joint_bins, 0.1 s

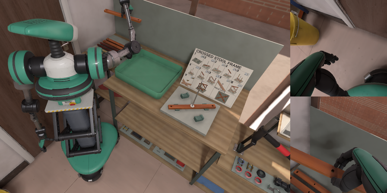R joints 81 52 -23 84 46 -95 45, 613 -418 1197, 29 22 -93, 81 -57 12, 24, tips 15 23 124, 23 62 125, 6 62 125, -10 43 56, -22 42 51. L joints -7 10 5 22 13 -19 97, -4 334 320, 5 -47 -88, 40 -80 45, 96, tips 15 12 123, 21 -106 124, 4 -106 125, -13 -107 122, -28 -104 102. Torso joints 233. Base. Camera -832 -305 1829, 64 -16 -75, -17 -98 6

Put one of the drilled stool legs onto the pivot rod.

129 127 127 127 127 128 128 24 128 128 128 128 128 128 128 128 128 128 128 128 128 128 128 130 128 128 125 130 129 126 255 128 128 128 128 128 128 128 128 128 128 128 128 128 128 128 128 122 122 121
